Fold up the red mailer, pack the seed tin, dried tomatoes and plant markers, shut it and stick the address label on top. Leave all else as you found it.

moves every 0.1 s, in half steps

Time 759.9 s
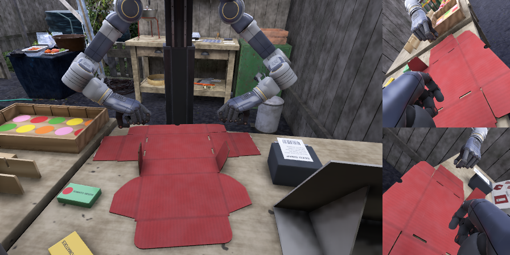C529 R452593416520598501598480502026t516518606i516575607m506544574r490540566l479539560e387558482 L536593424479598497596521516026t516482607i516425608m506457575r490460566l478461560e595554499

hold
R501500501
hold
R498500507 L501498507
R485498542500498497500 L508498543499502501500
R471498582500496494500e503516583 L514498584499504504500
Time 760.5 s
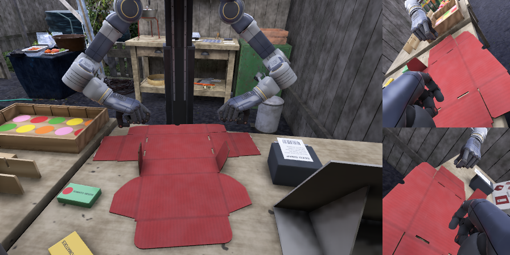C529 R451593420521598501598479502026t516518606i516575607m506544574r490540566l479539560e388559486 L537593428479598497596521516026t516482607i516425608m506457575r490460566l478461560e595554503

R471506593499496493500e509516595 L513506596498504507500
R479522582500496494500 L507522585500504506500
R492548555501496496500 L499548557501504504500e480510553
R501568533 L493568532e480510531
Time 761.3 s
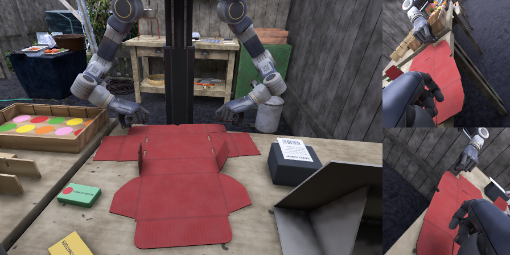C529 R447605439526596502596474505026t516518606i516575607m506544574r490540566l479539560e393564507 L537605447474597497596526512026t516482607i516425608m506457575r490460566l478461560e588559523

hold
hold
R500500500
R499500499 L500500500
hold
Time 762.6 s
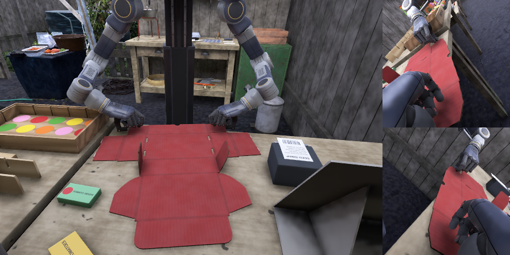C529 R443609439526597501597474504026t516518606i516575607m506544574r490540566l479539560e389561508 L530610446474597497596526511026t516482607i516425608m506457575r490460566l478461560e586561521

R517504503500500500500t502500500e489492497 L486500500
R517504503e489492497 L487498501
R513500502e489492497 L490494501
R511496503e487490496 L493490501t500498499
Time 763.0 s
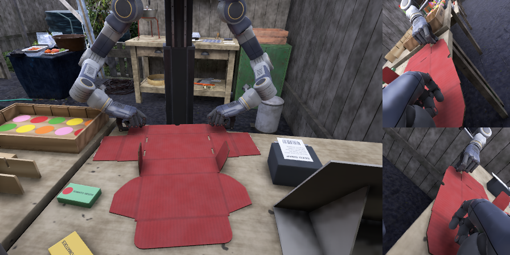C529 R444609439525597501597475504027t517517606i516575607m506544574r490540566l479539560e386558506 L528609446475597497596525511028t516484607i516425608m506457575r490460566l478461560e586562520

R518486504t500501500e483486494 L501482501
R527476505e487488493 L507474502
R534470503t499503499e494496491 L513470502t500497499
R538470502t499504499 L514470500t500496499
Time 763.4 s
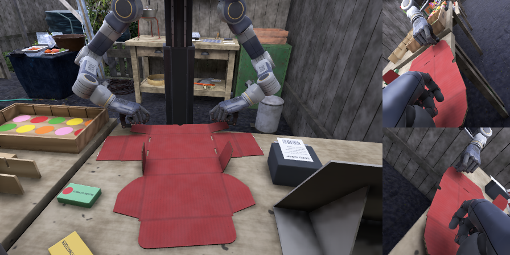C529 R449604439525597501597475504028t518516607i516575607m506544574r490540566l479539560e383556505 L531604446475597497596525511027t516483607i516425608m506457575r490460566l478461560e587560520

R541468502 L508470500
R538470502t498505498 L503472500t500496499
R525480503 L499482501
Lt500497499
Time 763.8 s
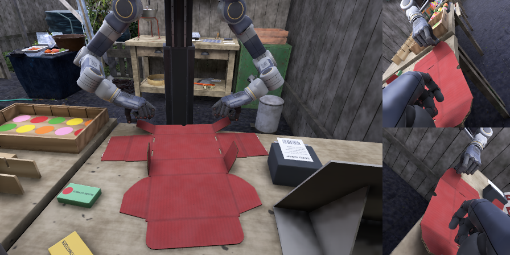C529 R453600439525597501597475504026t517518606i516575607m506544574r490540566l479539560e383556503 L532599445475597497596525511026t516481606i516425608m506457575r490460566l478461560e589559520

Rt499504499
hold
hold
R489506500 L514506503
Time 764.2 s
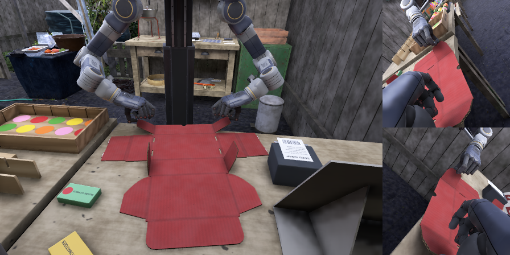C529 R453599439526597501597474504025t516520606i516575607m506544574r490540566l479539560e383556503 L533599445475597497596526511025t516480606i516425608m506457575r490460566l478461560e589559520

R472518500t499502500 L530518505
R473542501t500499500 L528540503
R491556503t500498501 L508556503t500501501
R516538502t500498501e500500492 L484540501t500502501
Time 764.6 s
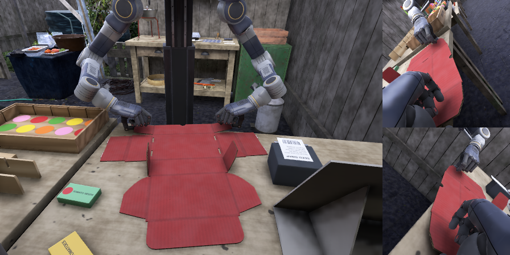C529 R450609439526596501596474504025t516520606i516575607m506544574r490540566l479539560e384557504 L536609446474597497596526511024t516480606i516425608m506457575r490460566l478461560e588560521

R534510503e486488483 L467510498
R532496505t500499500e489492486 L467488498
R527490505e497500491 L473476498
R517492503e500500497 L469464494500500497500
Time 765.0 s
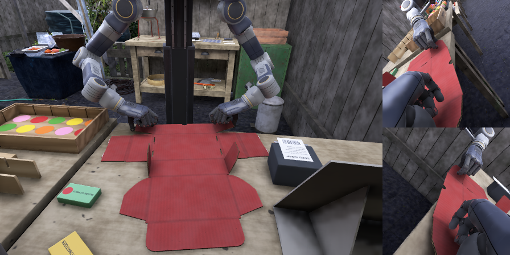C529 R456608440526597501597474504026t516518606i516575607m506544574r490540566l479539560e383556501 L530606445475597498596526511026t516481607i516425608m506457575r490460566l478461560e586561520

L461458488500500492500
R501498501 L449460488500500486500
L441468488500500483500e511498442
L436480492500500492500
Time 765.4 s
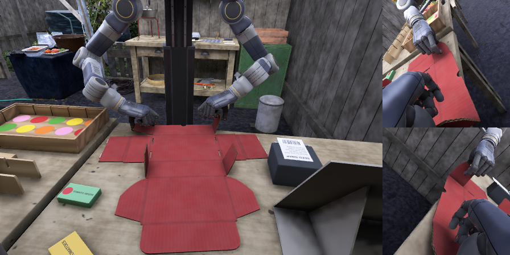C529 R456608440526597501596474504026t516518606i516575607m506544574r490540566l479539560e383556501 L518598442485599498598515511026t516482607i516425608m506457575r490460566l478461560e589561510

Rt501501500 L438492496499500504500
L446502499498500518500
L456508501497500531500
L470514501497500540500t500499499
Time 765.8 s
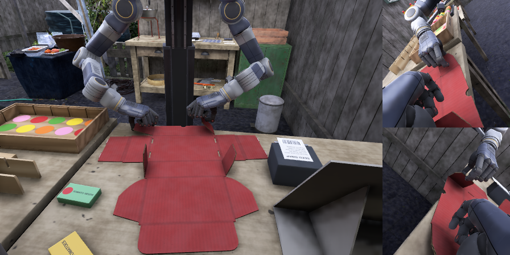C529 R456608440526597501596474504026t517518607i516575607m506544574r490540566l479539560e383556501 L507599441469595497594532510026t516482607i516425608m506457575r490460566l478461560e583565509

L480518500497500542500
L483526500494500537500
R503496500 L483532500495500527500
R514476497500502503500 L490522501498500516500
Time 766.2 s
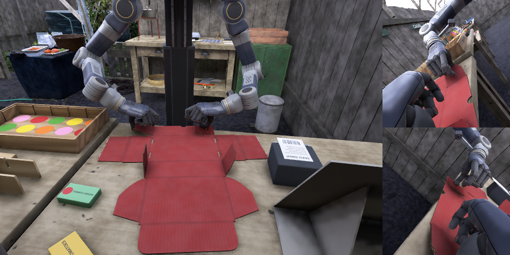C529 R456607440526597501596474504026t517518607i516575607m506544574r490540566l479539560e383556501 L503603441448585494585553509025t516481606i516425608m506457575r490460566l478461560e575570515

R528456492498500507500t499501499
R545454492497500514500 Lt501500500
R557464495498500518500
R561478499
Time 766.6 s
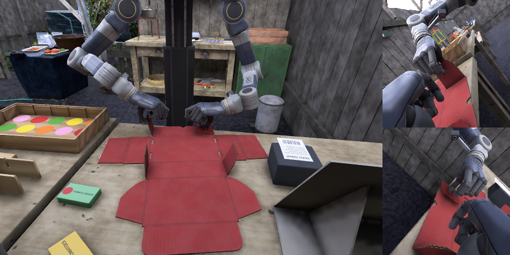C529 R465599438517599501599483504026t517519606i516575607m506544574r490540566l479539560e382555492 L502603441446584494584554509025t516481606i516425608m506457575r490460566l478461560e574570515

R561490502501500499500 Lt502501501
R555500505500500483500
R545508506500500472500
R532510505500502463500
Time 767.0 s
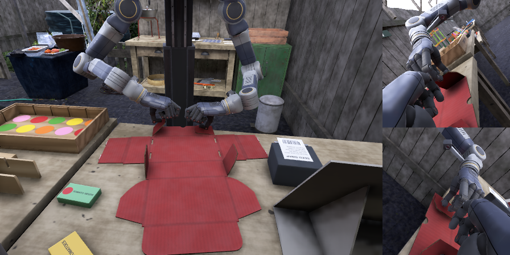C529 R478599439530595502595470504025t516519606i516575607m506544574r490540566l479539560e387560490 L502603441447584494584554509025t516481606i516425608m506457575r490460566l478461560e574570515

R521514502501500460500 Lt501501500
R516522502502500462500
R514524503502500470500 L500506503501500499500t501502500
R504504501500500500500t501499501 L507494502503500483500
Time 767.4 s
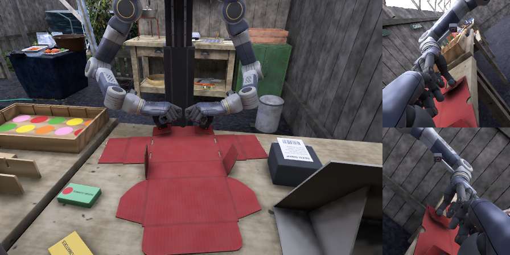C529 R482603439551586503586449503025t516519606i516575607m506544574r490540566l479539560e394566498 L503603441449586494585551509025t516481606i516425608m506457575r490460566l478461560e575570515

R493482501500500531500 L517478503505500468500
R483474500498500544500t501499501 L524468505505500459500
R475476500497500545500e470470452 L528472503505500456500t501501500
R466482500498500538500e476474462 L534478503502500462500t499499500
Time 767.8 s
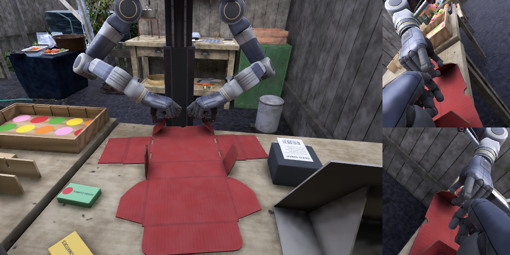C529 R477598439522597501597478504026t517518607i516575607m506544574r490540566l479539560e387560489 L509598441478598498597522510027t518483606i516425608m506457575r490460566l478461560e584564508

R460486497498500530500 L540484503500498472500
R456486498498500516500t499500500 L544486505502498484500
R456486501 L545486506
R451488498 L549488505
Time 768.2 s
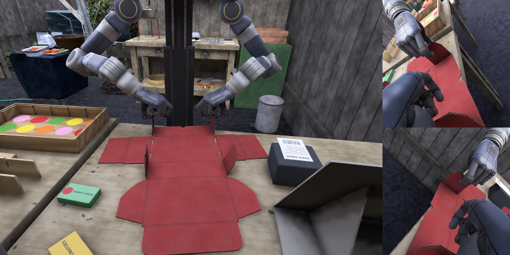C529 R468596438512599500599488504026t516518607i516575607m506544574r490540566l479539560e382555488 L518596442488599499599512512026t516482606i516425608m506457575r490460566l478461560e590560507

R446490491500502500500 L555488499
R441488465500506500500 L564488482499498504500
R439486437500510500500 L567486463498496507500
R439486420500512500500 L569484453498496507500
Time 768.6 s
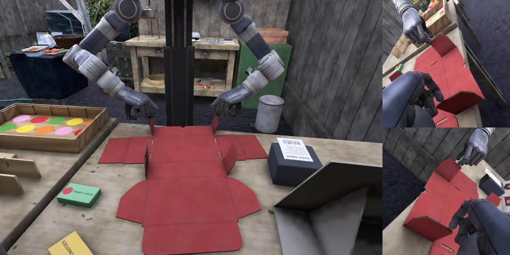C529 R454593428513599499599487499026t516518607i516575607m506544574r490540566l479539560e379552489 L534592437484599498598516513026t516482606i516425608m506457575r490460566l478461560e593557509

R440484416501514499500e491480462 L567482449498494507500e520480475
R440482416500514500500e489476457 L567482449498494507500e520478472
R444484420499514499500e493478459 L563482453498494507500e516480471
R465490453e498488475 L539488471500496506500
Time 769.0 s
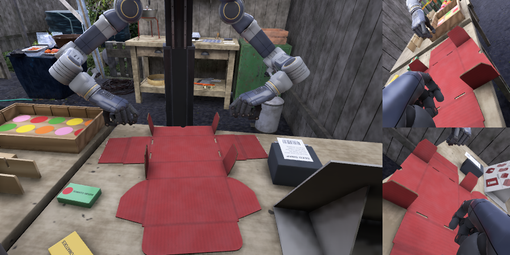C529 R443590411514599499598486489026t516518607i516575607m506544574r490540566l479539560e378547480 L546589426479598496596521517026t516482606i516425608m506457575r490460566l478461560e597553504

hold
R500498503499502501500
hold
R500500503
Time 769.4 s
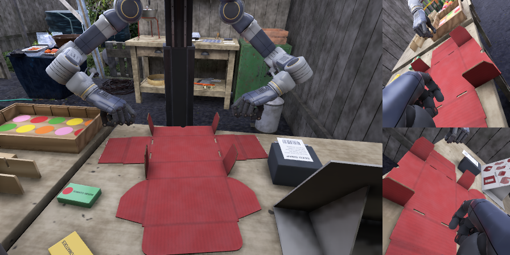C529 R441589409514599498598486488026t516518607i516575607m506544574r490540566l479539560e377547480 L548588425478598496596522518026t516482606i516425608m506457575r490460566l478461560e597552503

hold
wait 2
R500500503
hold
hold
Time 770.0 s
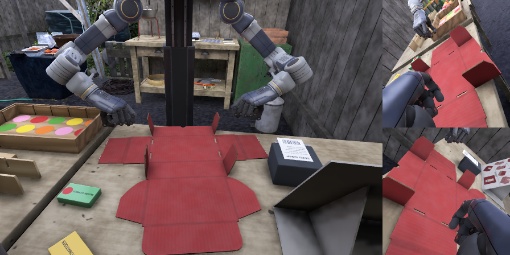C529 R441589409514599498598486488026t516518607i516575607m506544574r490540566l479539560e378547480 L548589425478598496596522518026t516482606i516425608m506457575r490460566l478461560e597552503

R476502470500504500500 L526500481499498501500
R456506440500510500500 L551504464499496504500
R454522441500510500500 L554522464500496506500
R461544457500508500500 L543544475500496506500
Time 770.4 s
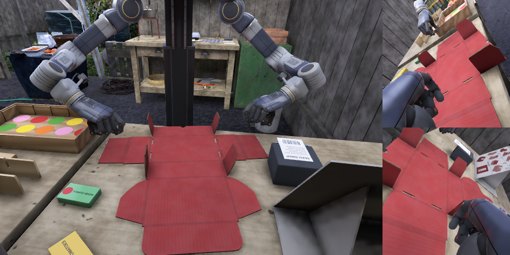C529 R433593398514599498597486482026t516518607i516575607m506544574r490540566l479539560e379546475 L557592418475597496595525520026t516482606i516425608m506457575r490460566l478461560e598551499

R469568474e516512487 L533568488
R476578490e518518493 L524578496
R487552498e513514496 L513552502
R496518501 L503518503
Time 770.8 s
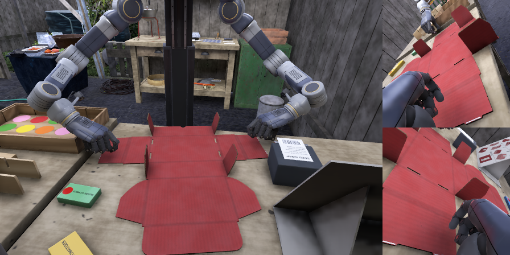C529 R429606395514599498597486481026t516518607i516575607m506544574r490540566l479539560e382549473 L561605417474597495594526521026t516482606i516425608m506457575r490460566l478461560e595554497

hold
L500498503
hold
hold
R500498500
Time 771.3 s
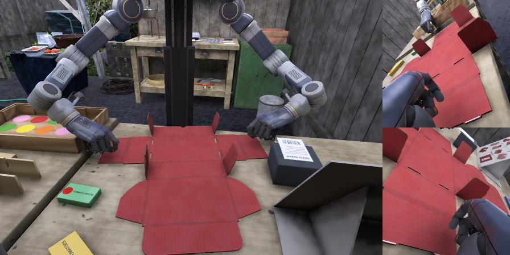C529 R429606396513599498597486481026t516518607i516575607m506544574r490540566l479539560e382549473 L561605417475597495594526521026t516482606i516425608m506457575r490460566l478461560e595554497

R500496500
hold
hold
hold
R499506493499502499500 L496504487
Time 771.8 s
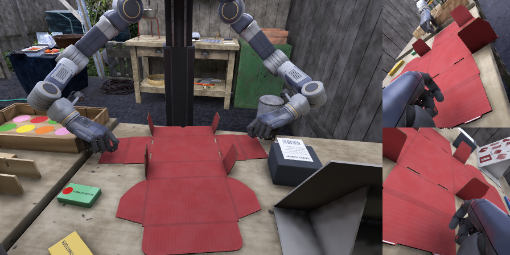C529 R429606395513599498597486481026t516518607i516575607m506544574r490540566l479539560e382549473 L561605417475597495594526521026t516482606i516425608m506457575r490460566l478461560e595554497

R496512484 L495512474499502501500
R496522487 L495522480
R497526494 L494526491
R504516501 L490516498e499498493
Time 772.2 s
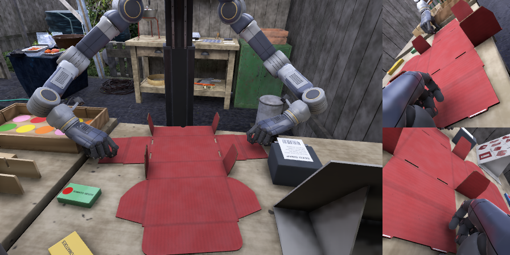C529 R429609393514599497597486480024t516520607i516575607m506544574r490540566l479539560e384550470 L560609413474596495594526520026t516482606i516425608m506457575r490460566l478461560e593554492

R511504503t500498500 L484506501e500498497
R516504502 L482506501
R517504503t501499500 L483504500
R511500503 L487502501
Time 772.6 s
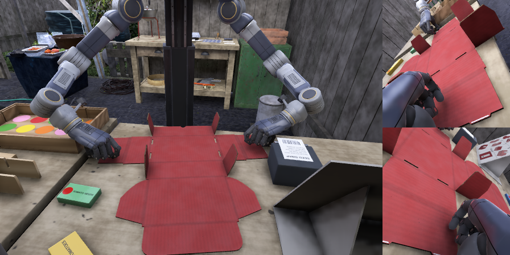C529 R431610393514599497597486480026t516518606i516575607m506544574r490540566l479539560e384551470 L558609413475597495595526520026t516482606i516425608m506457575r490460566l478461560e593554492

R508496503 L490496501
R508486503t502501500 L491486503
R507472504 L491474503
R511460506t502502499e489484500 L489462503t500497499
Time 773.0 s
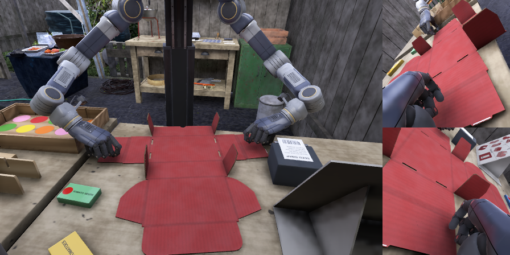C529 R431608393513599497597486480028t516516607i516575607m506544574r490540566l479539560e384550471 L558607413475597495595526520028t516483607i516425608m506457575r490460566l478461560e594554492

R517456506t502503498 L483456503
R527456505 L475456502
R532462505t502504498 L472462502t500496499
R524476505 L479478501
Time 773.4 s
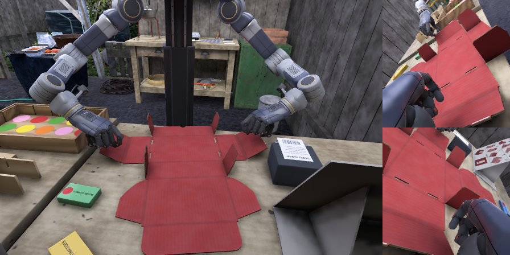C529 R434598393513599497597486480027t516517606i516575607m506544574r490540566l479539560e382547470 L554597413475597495595526520027t516483607i516425608m506457575r490460566l478461560e595552493

Rt503503499 L489492503t501496499
Lt501496499
Rt502502499
R510502504
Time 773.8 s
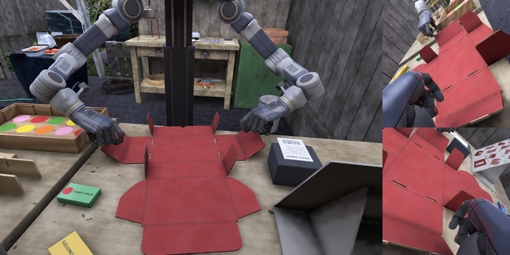C529 R435597393513599497597486480026t517519606i516575607m506544574r490540566l479539560e381547470 L553596413475597495595526520026t516481606i516425608m506457575r490460566l478461560e595552493

R499506504t501502499 L506504503
R477514503 L527512505
R465534501t501501500 L538534505e503498497
R469564500t499499501e510514499 L530564505t500501501e494506491
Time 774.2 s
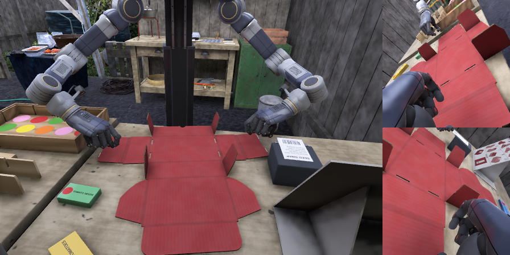C529 R431601393514599497597486480024t518521605i516575607m506544574r490540566l479539560e382548471 L558600413474596495594526520023t516479606i516425608m506457575r490460566l478461560e595552493

R491568503t498498501 L506568503t500502501e485514490
R520536503 L479536501
R537498503 L466498500t500502500
R541472505 L463474500
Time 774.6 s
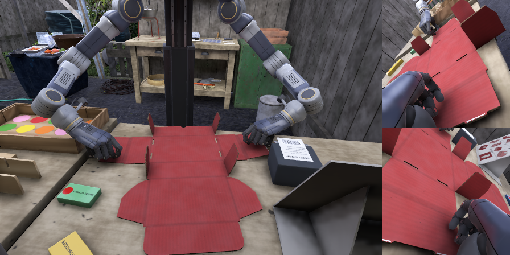C529 R433609393514599497597486480026t516518606i516575607m506544574r490540566l479539560e384551470 L556608413474597495595526520026t516482607i516425608m506457575r490460566l478461560e593555492

R537456503 L469456500500500500500
R534446506 L470446501
R530444505e487482493 L475444500e513486496
R531444506500502500500e487480490 L475444500e513482493
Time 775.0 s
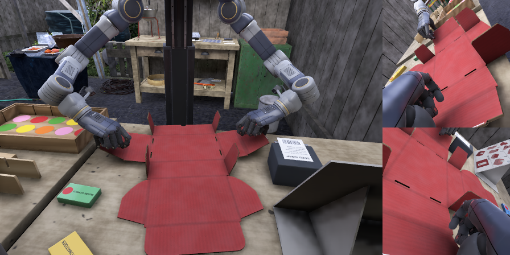C529 R440599394514599497597486480026t516518606i516575607m506544574r490540566l479539560e383548469 L550598412475597495595526520027t517482607i516425608m506457575r490460566l478461560e594553492

R537450506 L472450500t500499500
R542456506 L470456498500502500500
R547460505500502500500t501501500 L470460498t499498499
R549462508 L467462498
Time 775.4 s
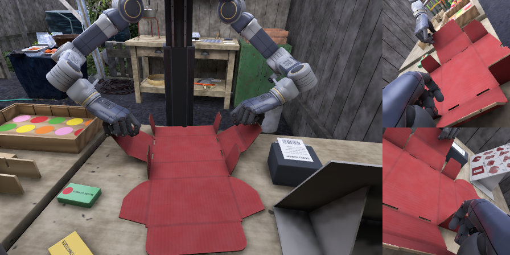C529 R449589395514599497597486479026t516518606i516575607m506544574r490540566l479539560e382546467 L543588412475597495595526519026t516482607i516425608m506457575r490460566l478461560e596551490

R549464508500502497500e502490482 L467464498499502504500
R552468508499502493500e506494483 L470468498498502507500
R555472508497502491500e510500485 L467472498498502507500
R556476506497502491500 L465476498498502507500
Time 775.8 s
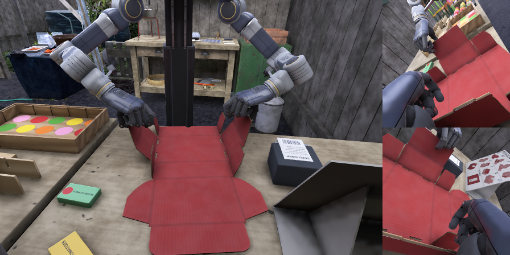C529 R459583396517599496596483478026t517519607i516575607m506544574r490540566l479539560e383544464 L537582411472596495594529518025t516481606i516425608m506457575r490460566l478461560e595550488

R558478505497502494500 L460478499498502507500
R561482505497502494500t500501500 L456482501498500507500t501500500e495500486
R540494506 L477492500499500504500
R487508504501502499500r500499499 L521504502500500500500
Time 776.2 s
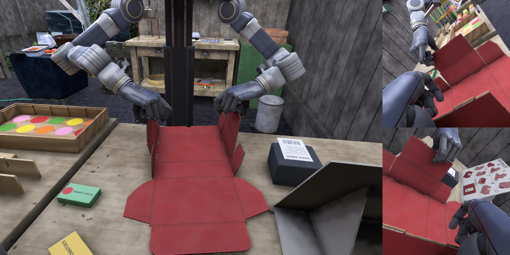C529 R472578397521598494595478477027t516518607i516575607m506544574r490541566l479539560e386545460 L529578410467594494593533516026t516482607i516425608m506457575r490459567l478461560e594550485

R446518502503502503500t501502499 L554514504500500497500
R434524501501500504500e484502527 L562518504501500496500t500498499
R436530501501500504500r500499501e486500522 L559522504501500496500
R443532499503500506500 L555528502502500493500
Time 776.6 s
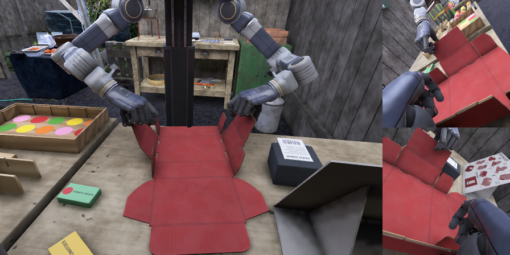C529 R460583396518598495595481477025t516519606i516575607m506544574r490540565l479539560e383545465 L541582411470595495594531516025t516481606i516425608m506457575r490460566l478461560e596550488

R449530499501500507500r500500501 L549528502502500493500
R452522502501500507500 L547522502502500493500t500501501
R452506502t500499500 L545506503e513484502
R456482501 L542482503500500497500
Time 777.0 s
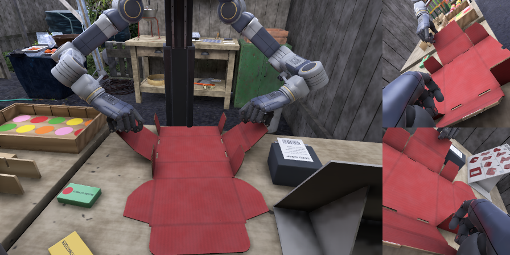C529 R449587396514599496596485476025t517519606i516575607m506544574r490540566l479539560e381546469 L552586411474596496595527516025t516481607i516425608m506457575r490460566l478461560e598548489

R467456501 L533456502
R487432501e482464487 L513430502
R500434500 L499434501
R501464501501500501500 L497466503
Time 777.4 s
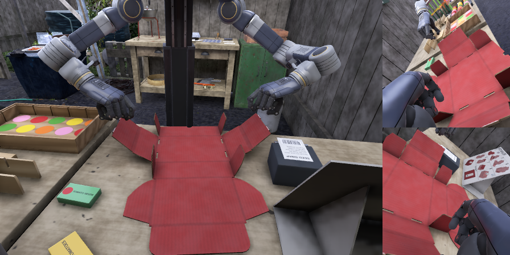C529 R445577396514599496596485476026t517518606i516575607m506544574r490540566l479539560e377540468 L556576411474597496595526516026t516481607i516425608m506457575r490460566l478461560e601543489

L497490503
hold
hold
hold
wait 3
